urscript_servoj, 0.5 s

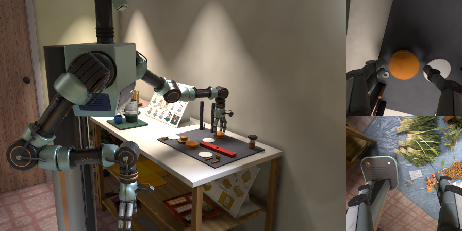R joints -45 6 140 1 -95 93, 185 -261 825, 0 -6 -100, 1 -100 6, 126, tips 0 -75 146, 12 74 147, -12 74 147. L joints 38 39 44 29 -89 34, 525 594 865, 0 0 -100, -49 -87 0, 82, tips 0 50 145, 12 -49 147, -12 -49 147. Torso joints 759. Base. Camera 403 -1095 1426, -9 96 -27, 100 9 1
servoj([-0.7799, 0.0988, 2.4423, 0.0098, -1.6601, 1.6317]) # right
rq_move(0) # right
set_thumb([0.000, -0.075, 0.146]) # right
set_index([0.012, 0.074, 0.147]) # right
set_middle([-0.012, 0.074, 0.147]) # right
servoj([0.6707, 0.6751, 0.7623, 0.5145, -1.5556, 0.5920]) # left
rq_move(88) # left
set_thumb([0.000, 0.050, 0.145]) # left
set_index([0.012, -0.049, 0.147]) # left
set_middle([-0.012, -0.049, 0.147]) # left
set_torso([0.759])
set_base([0.000, 0.000, 0.0000])

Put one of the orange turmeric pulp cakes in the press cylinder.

servoj([0.6807, 0.6661, 0.7348, 0.4972, -1.5432, 0.5797]) # left
rq_move(89) # left
set_index([0.012, -0.048, 0.147]) # left
